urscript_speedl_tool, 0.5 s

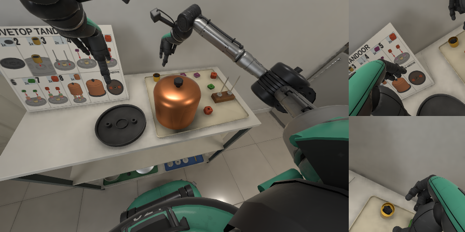R -39 301 544, -27 96 -8, -25 1 97, 35, tips 15 12 124, 15 80 125, 6 44 74, -10 40 66, -21 39 59. L -184 203 309, 0 100 0, 34 0 -94, 96, tips 15 12 123, 21 -106 124, 4 -106 125, -13 -107 122, -28 -104 102. Base. Camera 443, 5 82 58, 100 -6 0

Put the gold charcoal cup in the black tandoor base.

speedl(in_tool([0.006, 0.030, 0.083, -0.01, -0.01, 0.03]), a=5) # right
rq_move(162) # right
set_thumb([0.000, -0.007, 0.001]) # right
set_index([0.000, 0.012, 0.001]) # right
set_middle([0.000, -0.001, 0.004]) # right
set_ring([0.000, 0.000, 0.000]) # right
set_little([0.000, 0.000, 0.003]) # right
speedl(in_tool([0.000, 0.000, 0.000, 0.00, 0.00, 0.00]), a=5) # left
rq_move(0) # left
set_thumb([0.000, 0.000, 0.000]) # left
set_index([0.000, 0.000, 0.000]) # left
set_middle([0.000, 0.000, 0.000]) # left
set_ring([0.000, 0.000, 0.000]) # left
set_little([0.000, 0.000, 0.000]) # left
set_base([0.000, 0.000, 0.000])
